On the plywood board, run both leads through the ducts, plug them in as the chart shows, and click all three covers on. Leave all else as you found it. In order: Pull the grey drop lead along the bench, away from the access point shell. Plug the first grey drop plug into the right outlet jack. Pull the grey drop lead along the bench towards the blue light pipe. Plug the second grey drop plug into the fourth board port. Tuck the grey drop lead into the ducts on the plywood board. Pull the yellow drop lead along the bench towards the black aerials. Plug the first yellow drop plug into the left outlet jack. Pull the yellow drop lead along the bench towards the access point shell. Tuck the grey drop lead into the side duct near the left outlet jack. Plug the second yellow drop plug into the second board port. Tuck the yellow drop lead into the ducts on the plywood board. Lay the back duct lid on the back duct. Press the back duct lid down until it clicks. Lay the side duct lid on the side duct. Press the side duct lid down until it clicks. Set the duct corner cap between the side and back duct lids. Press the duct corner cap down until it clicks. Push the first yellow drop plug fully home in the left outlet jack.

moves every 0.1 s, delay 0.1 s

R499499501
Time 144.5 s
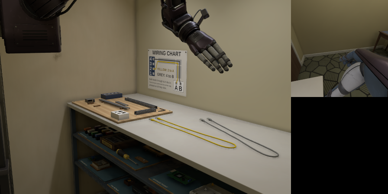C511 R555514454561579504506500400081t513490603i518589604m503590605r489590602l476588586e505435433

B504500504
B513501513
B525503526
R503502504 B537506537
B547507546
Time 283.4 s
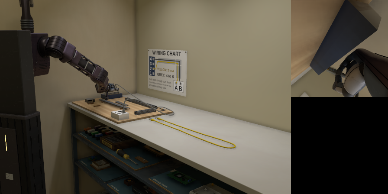C511 R452588777587506549451518585001t513529590i515547592m506538553r491537547l482535543e433550677

R494500501
R494500501500501502500
R497499500503501506500
R499499499506501511500
R501499499507502514500
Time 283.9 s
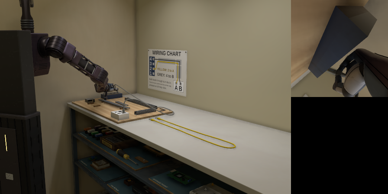C511 R451588777587510548451515586001t513529591i515547592m506538553r491537547l482535543e433551677

R502499498507501515500
R503499498506499514500
R503499497505497512500t507528479i507473475
R501499498503494506500t506524483i506475479
R500499498501493501500t505520487i505478483m500501498r500500498l500501499
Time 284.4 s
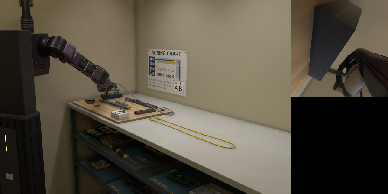C511 R452589777582526551449493586001t512529590i515547592m506538553r491537547l482535543e435552673

R499499499500497498500t504516491i504482487
R499499499500504497500t504515492i504483489m500501499r500500499
R499499500500509497500t504519489i504481486m500500501
R499499500500513499500t505522486i505479483r500500501l500499501
R499499500500514500500t506525483i506477481
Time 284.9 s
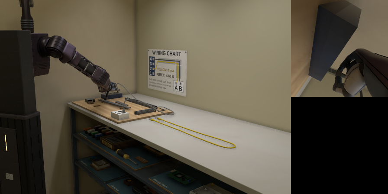C511 R452589777583525551449493586003t512527591i515547592m506539551r491537546l481536542e435552673

R498499499499511500500t505523486i505480485
R499499499499502500500t505526483i505478483
R499499498500493500500
R499499498500488501500t505523485i505480486
R499499499500487501500e513493492
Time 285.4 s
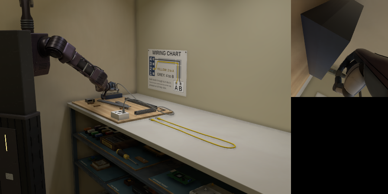C511 R453589777587525543458493590002t512528591i516546591m506538552r492536547l481535543e433553675

R500499499500489502500t505525482i505478482
R500500499501492503500t506528479i506476479
R499500500501501504500t505525482i505478482
R500500501501509504500t506527479i506476479
R500500501500511503500t507529477i507474476
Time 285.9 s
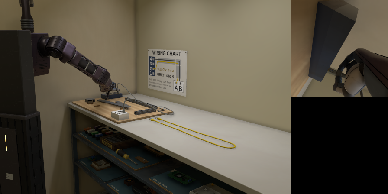C511 R453589777578528556445491583002t512528591i516547591m506538552r492536547l481535543e437551672

R500500500499509502500
R499499499499502500500t507527480i506476479
R499500499499496499500t508529477i507474477
R500500499499495500500t507526481i506477481
R500501499499498500500t506524483i505478483
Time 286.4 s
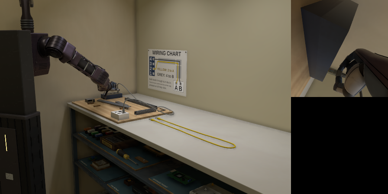C511 R453589777583531547454489588002t511528591i516547591m506538552r492536547l481535543e435552674

Rt507527479i506476480
R499501500499500499500t508529476i507474477
hold
R499501499
Rt508528477
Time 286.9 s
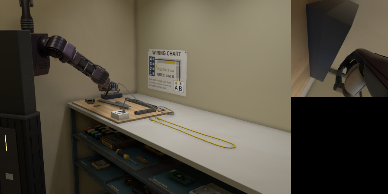C511 R453589777582531548452491587001t511529591i516547591m506538552r492536547l481535543e435551674

hold
R500501500499500500500
R500501500497501502500
R501502501495501504500
R501503500497500503500
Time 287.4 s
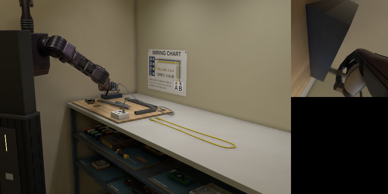C511 R453590777582532548452491587001t512529590i516547591m506538552r492536547l481535543e435551674

R500504499500499501500
hold
R500504499
hold
hold
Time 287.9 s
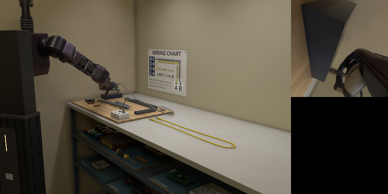C511 R453590777580536547452491587001t511529590i515547591m506538552r492536547l481535543e436550674

R500504498
R500505497
hold
hold
hold
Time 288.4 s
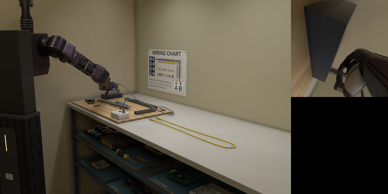C511 R453590777580536548452491587001t511530590i515548591m506538552r492536547l481535543e436550674

R501505499
R501506499
hold
hold
R500506498t509527479
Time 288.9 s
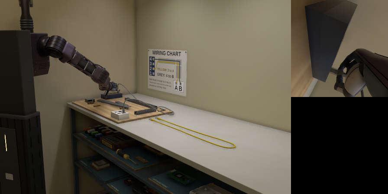C511 R453590777580536548452491587001t511530590i515548591m506538552r492536547l481535543e436550674

hold
hold
R500504498
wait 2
R500505498
R500506497
hold
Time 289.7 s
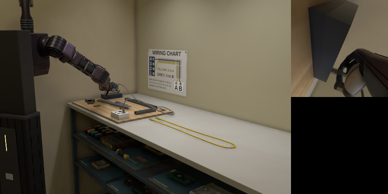C511 R453591777580536548452491587001t511530590i515549591m506538552r492536547l481535543e436551674

hold
R500505498
R499505498
hold
hold
R499502498
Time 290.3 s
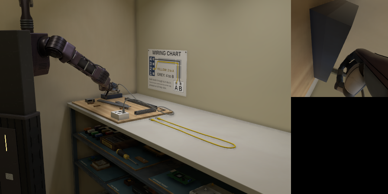C511 R453591777580536548452491587000t511531590i515549591m506538552r492536547l481535543e436551674

R499499498
R500499498
hold
hold
hold
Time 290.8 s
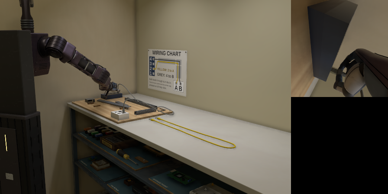C511 R454591777580537547452492587001t512531590i515549591m506538552r492536547l481535543e436550673

R499499499
hold
hold
hold
R499499499
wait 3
Rt506520486i505478485
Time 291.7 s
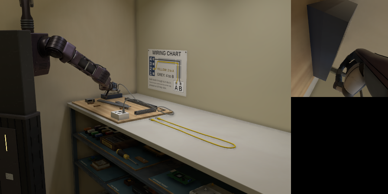C511 R454590777580536547452492587001t513530590i515549591m506538552r492536547l481535543e436550673

Rt502507497i502492497
Rt500499500i500501500
Rt499497499i499503500
Rt500495499i499505500
Rt501493499i499507500m500499504r500500501l500500501
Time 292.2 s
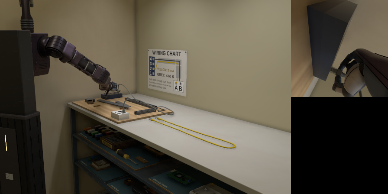C511 R454590776580536547452492587005t513528591i515551592m506538552r492536547l481535543e436550673

Rt501495500i499506500m500498506r500498505l501498505
Rt501498500i499502500m500500506r500498504l501499503
Rt501501500m500500505r500498506l501499505
Rm500500505r500500503
Ri500499500r500501503l500499503
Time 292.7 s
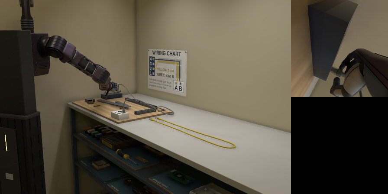C511 R454590776580536547452492587012t514522590i514557592m506537559r492534552l482533547e436550673

Rr500500502l500500501
Rl500500501
hold
R498499500500499500500
R498497500498496500500
R498494500495493500500
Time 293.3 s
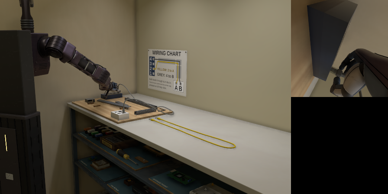C511 R454590776580536547452492587011t514523590i514556592m506537562r492534555l482533550e436550673

R498492500493491499500
R498492500494492499500
R499495500496495500500
hold
hold
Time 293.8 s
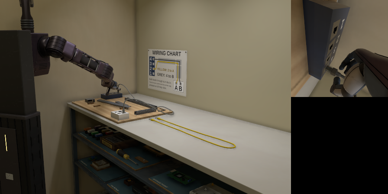C511 R453588777574540554441500581011t515523590i514556592m506537562r492534555l482533550e441544673

hold
Rt500504500i501495500
hold
Rt500504500i501495500
Ri500495500
Rt500497500i500495500
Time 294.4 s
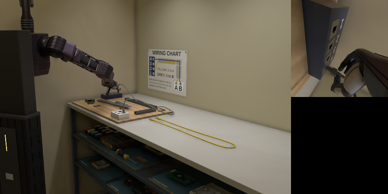C511 R453588777574541554441500581005t515526590i515551592m506537562r492534555l482533550e442543673

Ri500495500
Ri501495500
Rt500499500i500499499
Rt501509497i502493495m500500499r500500499l501500499
Rt502520490i503484487m500500497r500500498l501500498
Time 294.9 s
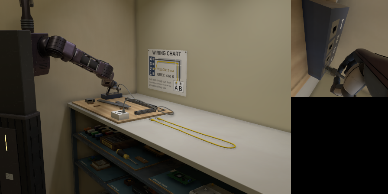C511 R453588777574541554441500581005t514524590i516545592m506537562r492534555l482533550e442543674

Rt504527482i506478479
Rt504526481i505477478m500500497r500500498l500500498
Rt504526482m500500497r500500498l500500498
Ri506477479r500500498
Ri506476479m500500497r500500498l500500498
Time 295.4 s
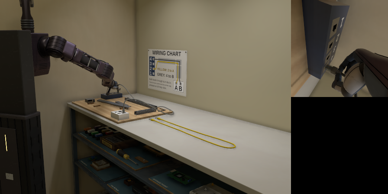C511 R454588777574541554441500581000t515531588i516543590m506537559r492534552l482533547e442543674

Rt504525481i506476478r500500498
hold
R497500499t504526481i507475477m500500498r500500498l500501498
hold
R497501499
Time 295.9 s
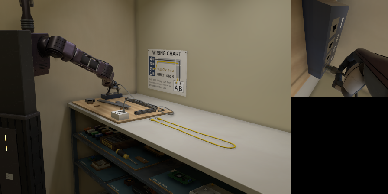C511 R454588777574541554441500581000t515531589i516544591m506537555r492534550l482533545e442543674

R497503500t505525480i507474475m500501498r500501498l500501499
R496504500
R496505500
hold
R497505499t505525481r499501499
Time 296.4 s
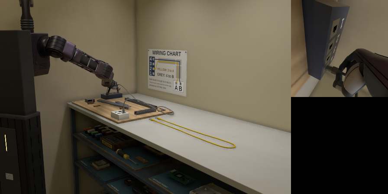C511 R453588777574541554441500581000t514532588i516544591m506538553r492535547l482535543e441544674

hold
hold
R498506499
R498507498
hold
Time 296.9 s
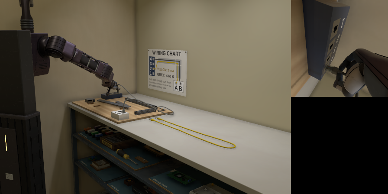C511 R453588777574541554441500581000t513533588i516545591m506538553r491536547l482535543e441544674

hold
Rt506519489i507476472
hold
hold
R490506500t506519489
R489507500
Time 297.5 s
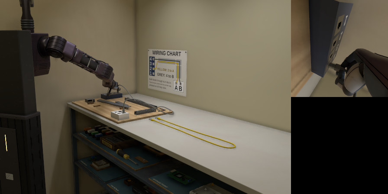C511 R455589777574540553442500581000t514539584i516540592m506539553r491536547l482535543e441544674

R489508500
hold
hold
R487509500
R486510501
hold
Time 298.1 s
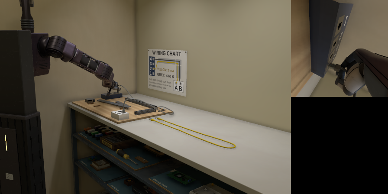C511 R455589777575540553442500582000t513538584i516540592m506539553r491536547l482535543e440544674

hold
R485512501
R484513501
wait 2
R483514501
R482516501
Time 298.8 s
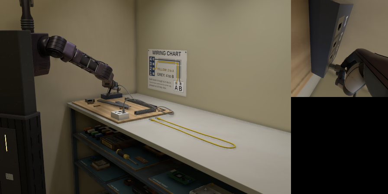C511 R455589777575540553442499582000t513538584i516540593m506539553r491536547l482535543e440545674

R481516501
hold
Rt507520488i507476470
hold
hold
R480515502
R479515502
hold
hold
R478516502
R477516502
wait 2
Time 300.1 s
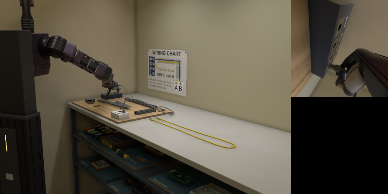C511 R455589777575540553443499582000t512538584i516540593m506539553r491536547l482535543e439545675

R476515502
R475515503
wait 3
R478513502
R481509501
R483506501
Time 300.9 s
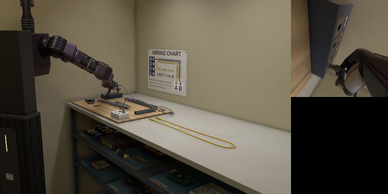C511 R455589777575540553443499582000t512538585i516540593m506539552r491536547l482535543e439545675

R486504500
R488501500
R490498500
R490498500
hold
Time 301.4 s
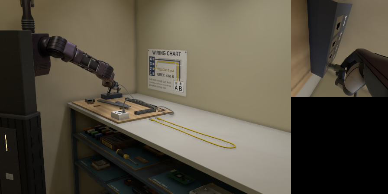C511 R455588777574541553442500581000t513538584i516539593m506539553r491536547l482535543e441544674

hold
R498498499500500500500 B500500500
hold
Rt506519489
hold
R499499499500500500500
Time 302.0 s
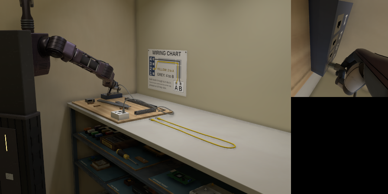C511 R455588777574540553442501581000t513539584i516539593m506539553r491536547l482535543e441544673

hold
hold
hold
hold
R499499499500500500500
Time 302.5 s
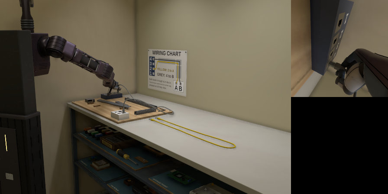C511 R456588777575540553442501581000t513540583i516539593m506539553r491536547l482535543e442544673

hold
hold
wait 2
Rt505514494i506481477m500499501r500500501l500500501
Rt503501502i502495491m500499502r501499503l501499503
Rt501487507i499512498m500498505r501498507l501498505
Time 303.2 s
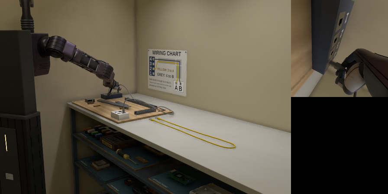C511 R456588777575540553442501581000t513540583i516539593m506539553r491536547l481535543e442544673

Rt501483508i498516499m500498508r500499504l501498506
Rt501480508i498515498m499499508r500499503l500499504
Rt500490503i499510499m499500507r500500503
Rt500497500i500505499m499501506l500500501
Rt500501499i500501499m500501505
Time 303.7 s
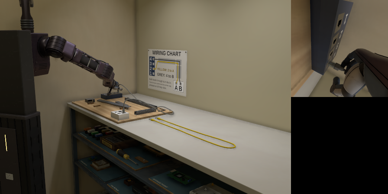C511 R456588776575540553442501581011t515523591i514556592m505536560r492534553l482533549e442544673

R500500501i500498500r500500501
Ri500497501r500500501
Ri500497501m500502503
hold
hold
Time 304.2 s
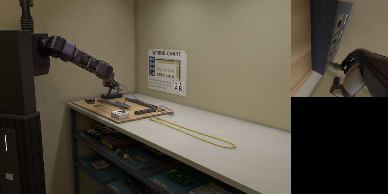C511 R456588776574540553442501581011t515523590i514557592m505536563r492534556l482533550e442544673

R496499501500500500500i501498499
R491498502m500502502
R491498502500500501500i500498499
Ri499500500m500500499
R498499499m500499498
Rm500500498
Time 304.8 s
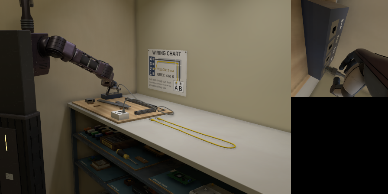C511 R453588777574541553441500581011t515523590i515555591m505538565r492534556l482533550e441544673

Rm500499498
hold
hold
R498499499
hold
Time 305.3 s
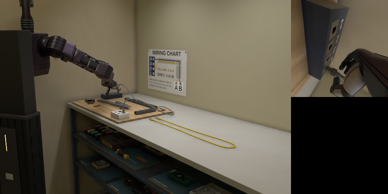C511 R453588777574541553441500581011t515523590i514556591m505537562r492534556l482533550e441544673

hold
R499499499
hold
hold
Rt500505500i501495500
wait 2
Ri500495500
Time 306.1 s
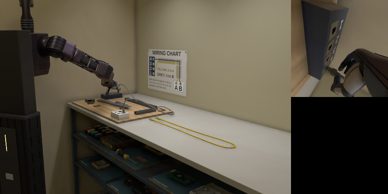C511 R453588777574541553441500581006t515526590i515552592m505536562r492534556l482533550e442544673

Rt500497500i500495500
hold
Ri501495500
Ri501495500
Rt500503499i500497498
